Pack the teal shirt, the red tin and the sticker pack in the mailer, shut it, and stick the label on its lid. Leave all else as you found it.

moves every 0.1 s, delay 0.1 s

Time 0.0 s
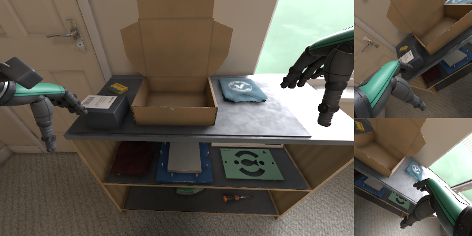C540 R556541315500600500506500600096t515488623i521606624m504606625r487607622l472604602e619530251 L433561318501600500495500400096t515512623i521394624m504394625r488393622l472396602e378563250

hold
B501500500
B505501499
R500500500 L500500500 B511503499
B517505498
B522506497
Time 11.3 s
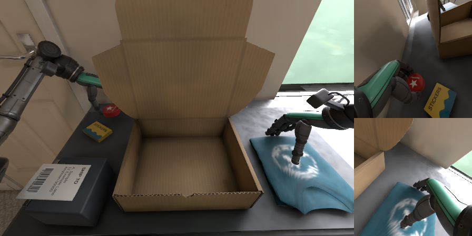C540 R572587324480597484497516599096t515488623i521606624m504607625r487607622l472604602e624540234 L437581361513597482410504457050t515486624i521420625m504421625r487428622l473426609e403562284

R500500464 L484499491500482499500
R501497474500500500500 L485499492500484500500
R502493486503500501500 L489500494499487500500
R504487494506500501500 L493500496499492500500
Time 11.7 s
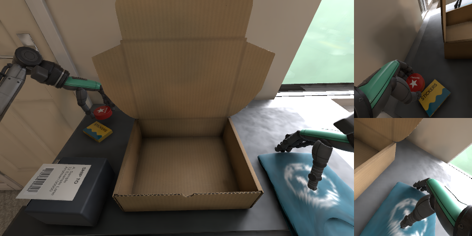C540 R572587309480597484497516599096t515488623i521606624m504607625r487607622l472604602e626534220 L430581358518597486423505436050t515486624i521420626m504421625r487428622l473426609e395566275

R506483497509500500500 L497500498500496500500
R506482497510499500500
R504485497508500500500 L500499500
R502490498505500500500
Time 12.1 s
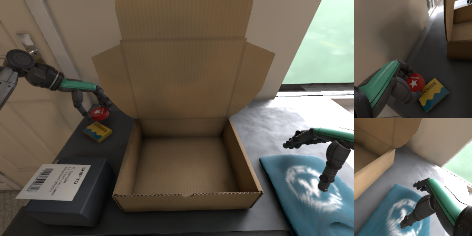C540 R574581308480598495496505600096t515488623i521606624m504607625r487607622l472604602e625530211 L429581357519597487428504430050t515486624i521420626m504421625r487428622l473426609e393567272

hold
hold
hold
hold
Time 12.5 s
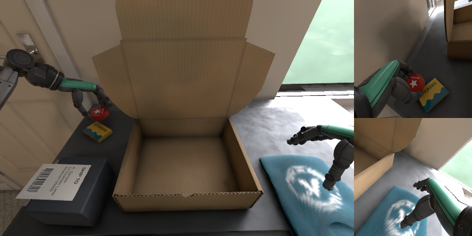C540 R574579307480598499496500600096t515488623i521606624m504607625r487607622l472604602e624529208 L429581357519597487428504430050t515486624i521420626m504421625r487428622l473426609e393567272

hold
hold
R501500499
hold
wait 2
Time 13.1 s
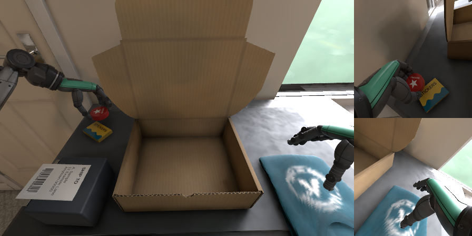C540 R574579307480598499496500600096t515488623i521606624m504607625r487607622l472604602e624529208 L429581357519597487428504430050t515486624i521420626m504421625r487428622l473426609e393567272

R500497500501500500500 L500497499
R500490499e499487497 L500489499e503492499
R500480499e500474497 L500478499501500500500e506482499
R501472498501500500500e500466498 L500470499e508473499
R500470498e500468499 L500470498e508472499
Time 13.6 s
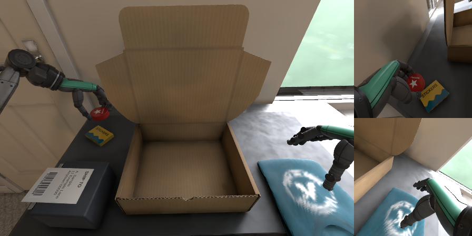C539 R575578309480598500496499600096t515488623i521606624m504607625r487607622l472604602e624529209 L429580359519597488428505431050t515486624i521420626m504421625r487428622l473426609e394569275

R500474500e501473500 L500474499e508474499
R500478501e501476501 L500478500e507475499
R500482501e501478501 L500483501e507476498
R500481500e501478501 L500481500e507475498
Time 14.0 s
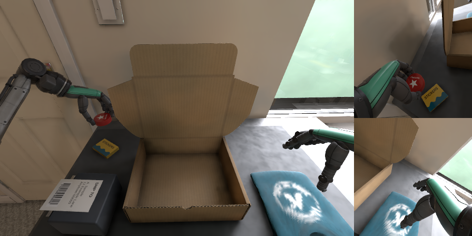C536 R575580315480598500496499600096t515488623i521606624m504607625r487607622l472604602e624529215 L429581365519597488428505431050t515486624i521420626m504421625r487428622l473426609e397570280

R500481500e501477501 L501481500e508475498
R501485500499501501500e501478502 L500485500e508477498
Re501485503 L500495500499500500500e507487499
hold
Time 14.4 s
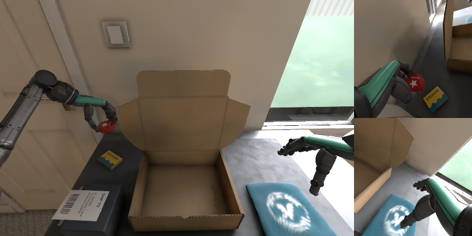C533 R575584320479598499497500600096t515488623i521606624m504607625r487607622l472604602e625531221 L430586370519597487428505431050t515486624i521420626m504421625r487428622l473426609e401571285

L501503501
hold
R500498500
hold
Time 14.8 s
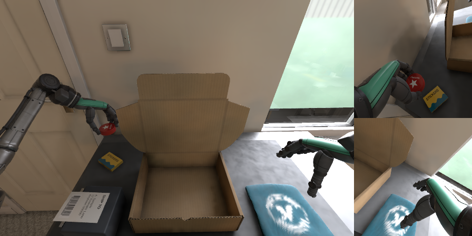C533 R575585320479598499497500600096t515488623i521606624m504607625r487607622l472604602e625530221 L430587371519597486428504431050t515486624i521420626m504421625r487428622l473426609e402571285

B497499500
B487497503
B472494506
B458490509
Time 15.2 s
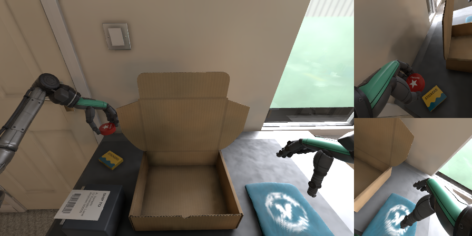C533 R575585320479598499497500600096t515488623i521606624m504607625r487607622l472604602e625530220 L430587370519597486428504431050t515486624i521420626m504421625r487428622l473426609e402570284

B449488510
B447488511
B453489509
B466492507
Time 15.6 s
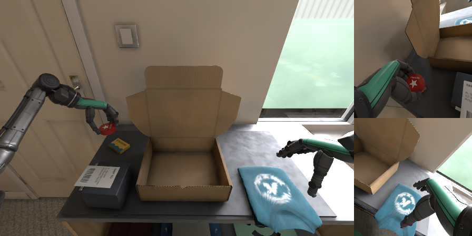C533 R575585321479598500497499600096t515488623i521606624m504607625r487607622l472604602e625530222 L430586371519597487428505431050t515486624i521420626m504421625r487428622l473426609e402571286

B482496504
hold
hold
L499501502
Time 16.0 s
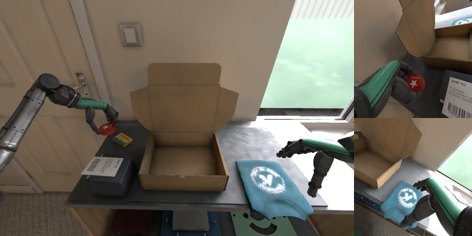C533 R575585321479598500497499600096t515488623i521606624m504607625r487607622l472604602e625530222 L430587371519597487428505431050t515486624i521420626m504421625r487428622l473426609e402571286

hold
hold
hold
hold
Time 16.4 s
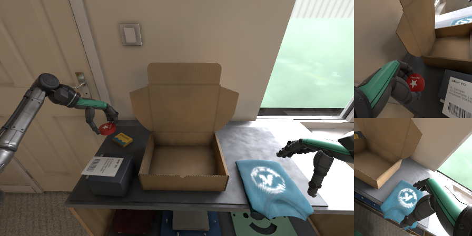C533 R575585321479598500497500600096t515488623i521606624m504607625r487607622l472604602e625530221 L430587371519597487428505431050t515486624i521420626m504421625r487428622l473426609e402571285

R500503499505501499500t500501500i500499500m500498500r500498500l500499501
R500506496510502498500t500507501i500493501m500493500r500493500l500495503
R501509493515503497500t500509501i500491501m500488500r500488500l500492504
R503511495518504497500t500508501m500489500r500489500l501492504
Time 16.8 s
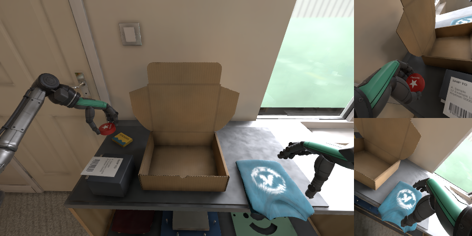C533 R576586320481598506498493600096t515491624i521602625m504604625r488604622l472602603e624527218 L430587371519597487428504431050t515486624i521420626m504421625r487428622l473426609e402570285

R509513500520504497500t500506500i500495500m500495500r500495500l500498501
R514513505520503496500t500505501i500498500r500498500l500498501e500513485
R515513505520503496500t500518501i500491501m500496500l500498501e501522485
R512512503519503496500t500504500i500498500m500499500e500525489
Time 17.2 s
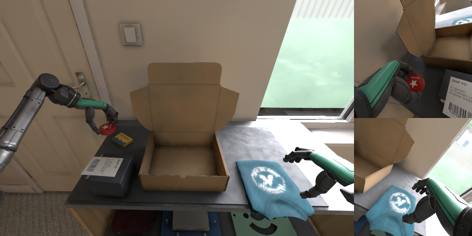C533 R580592321487593535502465594077t515501625i521594625m504594625r488594622l472595607e623526212 L430587371519597487428505431050t515486624i521420626m504421625r487428622l473426609e402571285

R508513499519503496500t500511500i500494501m500496500
R504512496519503496500t500492499i500503499m500501500
R498513491519503496500
R492515486519504496500
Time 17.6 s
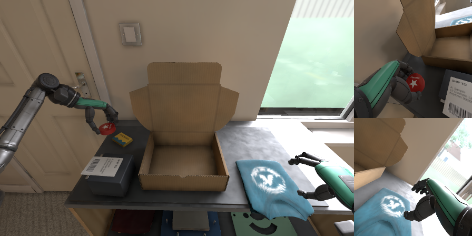C533 R583596321493581558504442581069t515507625i521590626m504591625r488593622l472594607e623535207 L430587371519597487428505431050t515486624i521420626m504421625r487428622l473426609e402570285

R483516478520504496500i500501500
R474516470520503496500
R476517469520503496500t500499500
R486520475520503497500
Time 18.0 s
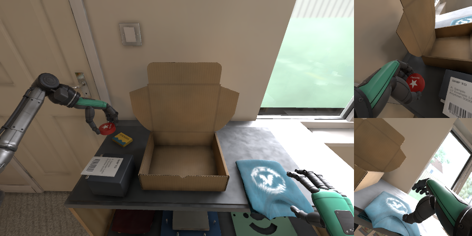C533 R576602313501562578504422562076t515502624i521592625m504592625r488593622l472594607e624540212 L430587371519597487428505431050t515486624i521420626m504421625r487428622l473426609e402570285

R495526476517502498500e500526547
R497534472513501498500e496532537
R498541477507501499500e493535528
R499546489
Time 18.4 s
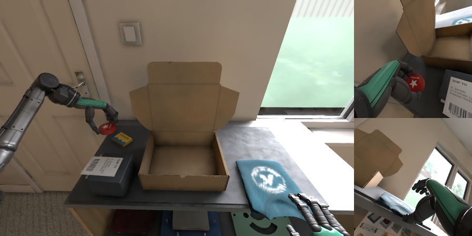C533 R574611303504543590502410543076t515501624i521592625m504592625r488593622l472594607e625549229 L430587370519597487428504431050t515486624i521420626m504421625r487428622l473426609e402571285

R500538507
R502522522500501499500
R502509529
R501503529
